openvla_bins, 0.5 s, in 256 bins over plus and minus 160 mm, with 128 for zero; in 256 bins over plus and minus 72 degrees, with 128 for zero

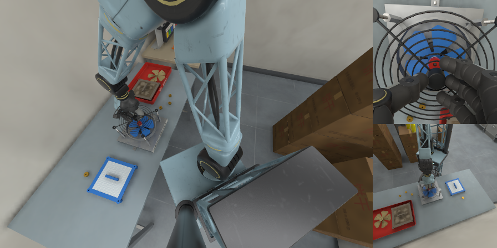R -299 -45 726, -4 48 88, -95 -29 11, 24, tips 0 -22 175, 30 15 176, 0 26 179, -30 14 176. Camera 804, 0 -49 -87

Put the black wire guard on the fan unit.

128 132 136 128 128 128 15 128 128 128 128 128 128 128 128 128 128 128 128
